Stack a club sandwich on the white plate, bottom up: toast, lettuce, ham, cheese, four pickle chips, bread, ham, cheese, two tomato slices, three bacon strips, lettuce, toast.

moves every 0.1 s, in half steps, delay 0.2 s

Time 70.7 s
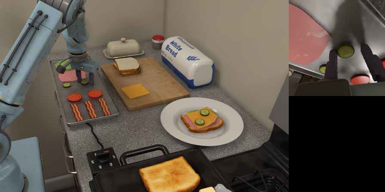C531 R438648522500600500594500465043e447549456

hold
hold
R500498500
R500486498
R504472497
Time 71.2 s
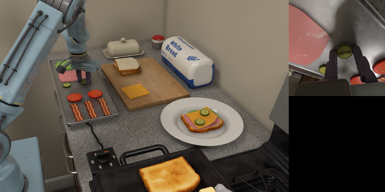C531 R439648522500600500594500465028e447549456

R511464493
R517464492
R511476495
R504492499
hold
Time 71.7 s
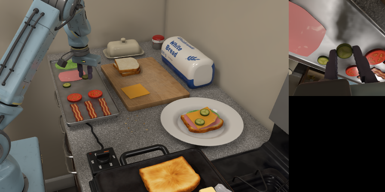C531 R441640520500600500593500465028e446546452

hold
hold
R524490487
R550480474
R574478461500502500500
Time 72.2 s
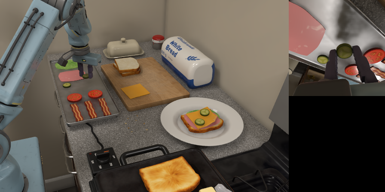C531 R443640520500600500594500465028e447545450

R584482454
R593486451500502500500
R595490450e534498452
R595494450e534502454
R595496450500502498500e532504458
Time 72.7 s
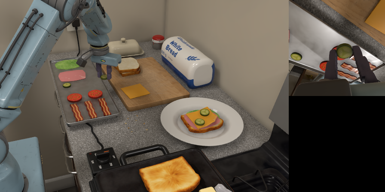C531 R465635507500600500593500463028e454543438

R593496451
R593498449500502500500
R593500449
R593502449500502500500
R593504451
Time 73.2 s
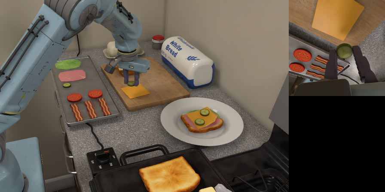C531 R491634493500600500592500462028e462544427

R595506450498502500500
R593508449
R593510451500502498500
R593512449
R591516451500502500500e543538477
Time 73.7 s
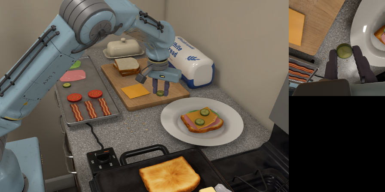C531 R516636480500600500592500461028e472551421

R583522454e543542479
R572528461500502500500
R552532472
R532532484
R513524494
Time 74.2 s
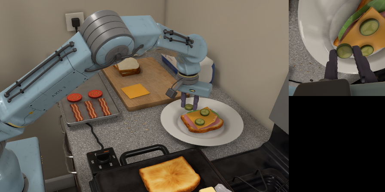C531 R536641469499600500591500460028e481559416

R500514500500500498507
R494508503
hold
R496500501
hold
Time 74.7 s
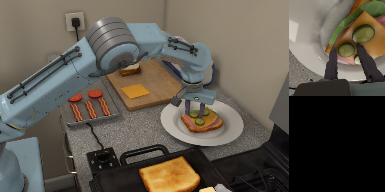C531 R538646468500600500591500460035e483563416

hold
hold
hold
hold
hold
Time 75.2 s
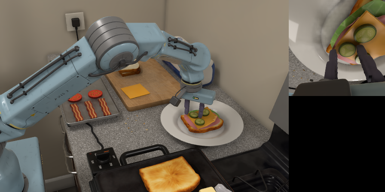C531 R537646468500600500591500459035e483563416

hold
hold
hold
hold
hold
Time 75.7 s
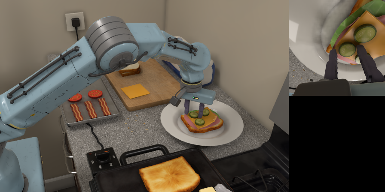C531 R537646468500600500591500460035e483563416

hold
hold
R500488500
R498474502
R483462508
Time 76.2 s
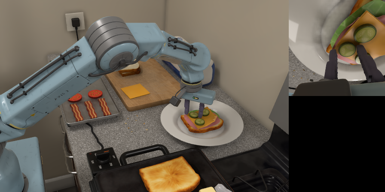C531 R537646468500600500591500460035e483563416

R462456515
R432456528
R413464537
R402474540
R398480541500500502508
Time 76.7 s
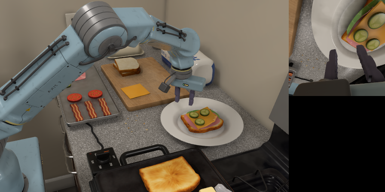C531 R524635474501600500591500459035e474552417

R398484543e458466513
R400490544e460470513
R398492541e460472517
R398494541
R398496541
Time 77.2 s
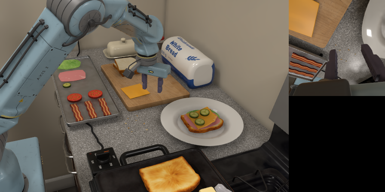C531 R499631484500600500591500459043e464544420

R400498542
R398500541
R398502543
R398506543
R398508541
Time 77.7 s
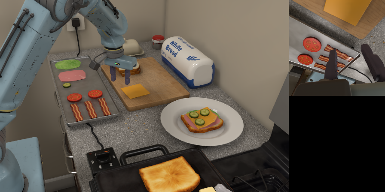C531 R472631495500600500591500459043e453538427

R398510541
R400512542
R400516542e478508544
R400520540
R404526538
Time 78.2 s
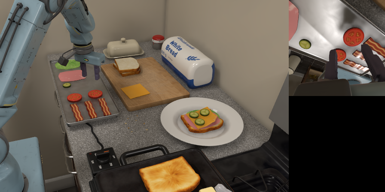C531 R444633507501600500591499459043e444537438

R411534537
R432540530
R460538517
R483524506
hold
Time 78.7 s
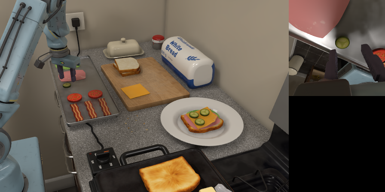C531 R422643516501600500591499459043e437542454

R500500500
hold
R500502500
R502514500
R502524500500498502500
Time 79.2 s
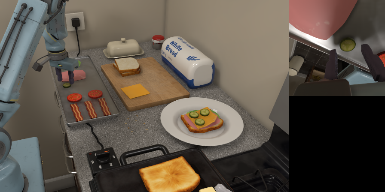C531 R421644517501600500591499459043e437543454

R500522500
R502514498
R506506497
R513502496
R511502495
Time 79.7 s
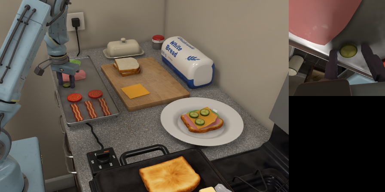C531 R422648516500600500592500460043e439545456

hold
hold
R500502500500500500485
hold
hold
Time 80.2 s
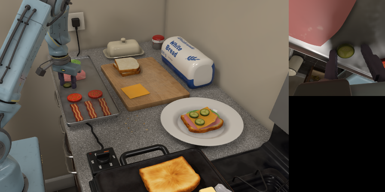C531 R423648516500600500592500460041e439544456

hold
R500498500
R502486500
R504472499
R511464495
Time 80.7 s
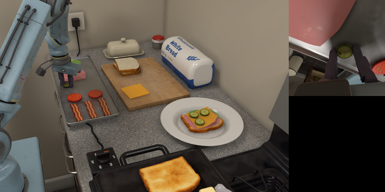C531 R423647516500600500592500460028e439544455

R515464492
R513478494
R504492499
hold
hold
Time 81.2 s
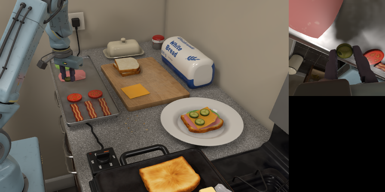C531 R426640515500600500592500460028e439541450

R526490489
R555480479
R579478468
R591484463e535492450
R598488460e537494450
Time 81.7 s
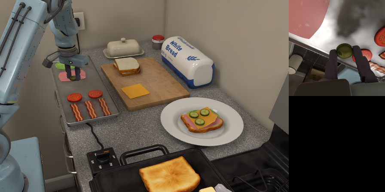C531 R436637511500600500592500460028e442539444

R602490459e534496454
R600492458e532498458
R600494458e531502460
R602494459500502498500e533506462
R598496460
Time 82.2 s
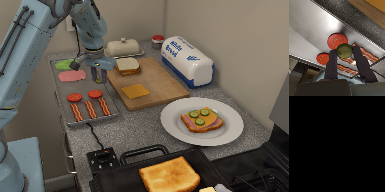C531 R463634499499600500592501460028e451538432

R600498460
R602500459
R602500459
R598500458
R598502460
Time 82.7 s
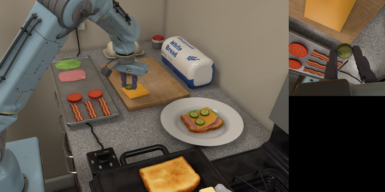C531 R490634488500600500591500460028e461542424

R598504460
R602504459
R600506456
R598508458
R600510458e546544484
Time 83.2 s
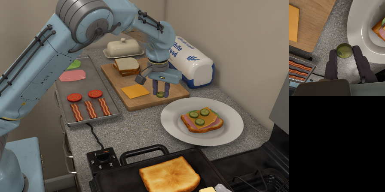C531 R514635478500600500591500460028e469547419

R598512460e548550486
R596516460
R591520463
R579524468
R558530475
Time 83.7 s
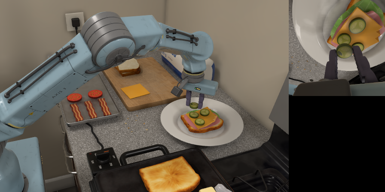C531 R542639466499600500591501460028e483563415

R536532484
R515524496
R502514500500500500507
R496506501
R494502503
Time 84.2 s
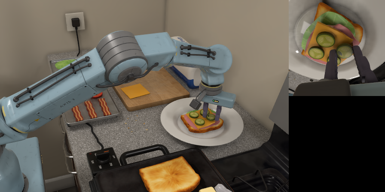C531 R551645462499600500592501460028e488571416

hold
hold
hold
hold
hold
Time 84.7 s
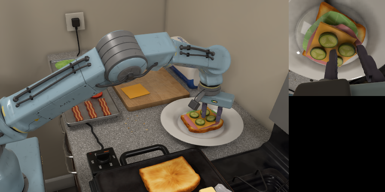C531 R550645463500600500592501460035e488570416

R500490500
R498476502
R486462512500498498500
R473454525500496498500
R454454545499490496500
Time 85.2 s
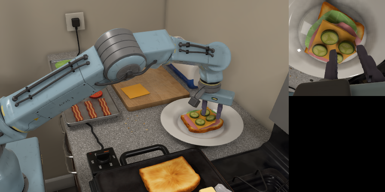C531 R549641464500600500592500460035e486568416

R440460561499486492500
R429470569499482490500e463458519
R426476571499482490495
R429482569499482492500
R426484571499482492500
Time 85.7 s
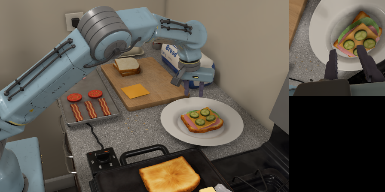C531 R535632477506600500596494471035e479558420

R426486573499482492500
R426488575499482492500
R426492573499482492500
R426494571501482490500e473490537
R426496575501482490500
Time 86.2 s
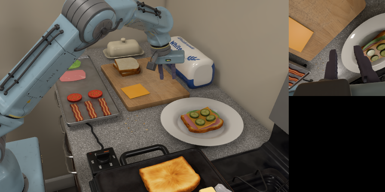C531 R515628497514599501598486488030e469551430

R428498573499482492500
R426500573499482492500
R426500573499482492500
R428502573499484492500
R428508575499484490500
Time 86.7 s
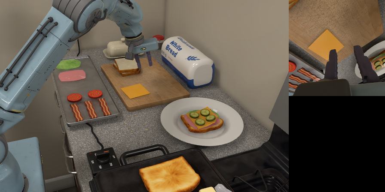C531 R495627517522597504597477505030e461550441

R430512576499482490500e473518553
R430514576501482492500
R436522574501486494500
R441530569501488494500
R461536551
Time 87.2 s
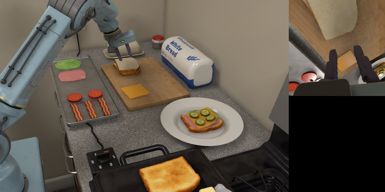C531 R475631540530595508593469522030e451555460

R482536534
R494522515500500500500
R498508504
hold
hold
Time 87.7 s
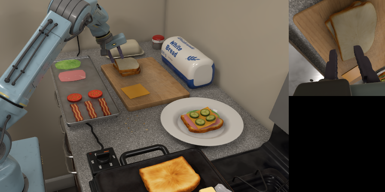C531 R469637548531595508591468524030e448561467

R504514499500496500500
R508526497500492500500
R510532499
R508524501
R506516503
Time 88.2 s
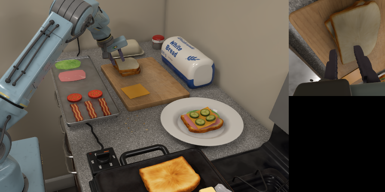C531 R471642548531595509591468528030e450562468

R506508503
R504504502
R502502500
hold
R502500500500500500482
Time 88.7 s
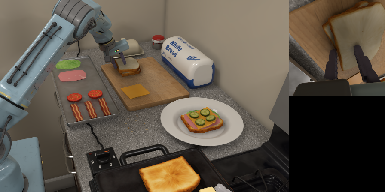C531 R471644548531595510591468528030e451564468

hold
hold
hold
hold
hold
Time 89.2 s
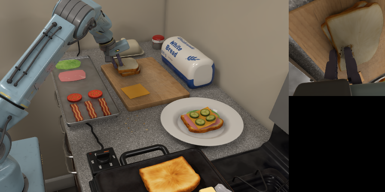C531 R472644548531595510590467527013e451564468

R500502500500500500494
hold
hold
hold
hold
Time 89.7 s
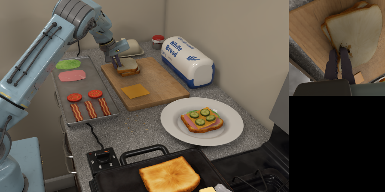C531 R472644548531595510590467527006e451564468

hold
R500494500
R500480500
R506462501
R514448504
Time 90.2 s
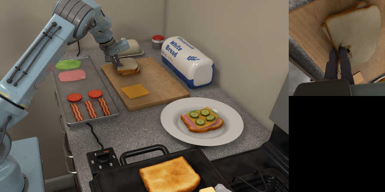C531 R472642548531595510590467527005e450563468

R528436506e503492490
R542428503e507494489
R549428494e508490485
R543436481
R533450476
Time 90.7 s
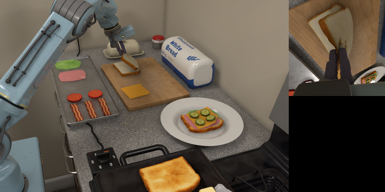C531 R480625549531595510591468527005e451560465

R523462479
R514478486
hold
hold
hold
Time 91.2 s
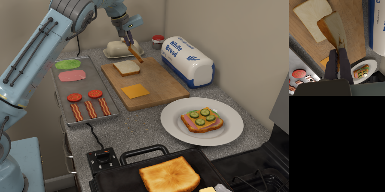C531 R486617544531595510590468528005e452557461

hold
hold
hold
R512498485500508500500
R524496469498516500500
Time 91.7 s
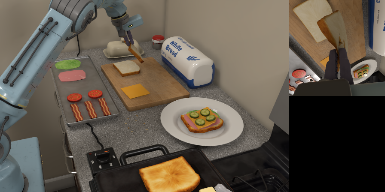C531 R486617544531595510590468528005e452557461

R536494452498526498500
R542496443498532498500
R546494437498534498500
R549494436498536498500
R549494436498536498500
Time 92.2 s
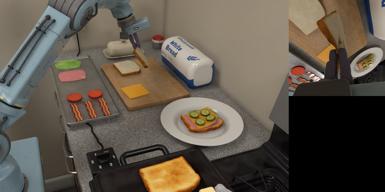C531 R494616533533594502594467508005e453554456

R549494434498536498500e514490472
R549496436498536498500
R549496436498536498500
R549496436498536498500
R551498434498536498500
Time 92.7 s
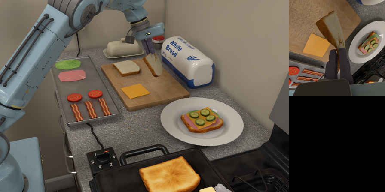C531 R507615515534593489590464477005e456550449

R551498436498536498500
R551498436499536496500
R549498436499536496500
R549498434498536498500
R551500434498536498500
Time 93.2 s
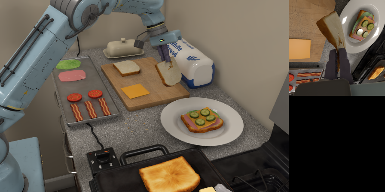C531 R522614496530592476574461446005e460550443

R551500436498536498500e528514483
R551502436498536498500
R551502434498536498500
R551506436498538498500
R551508436500536498500
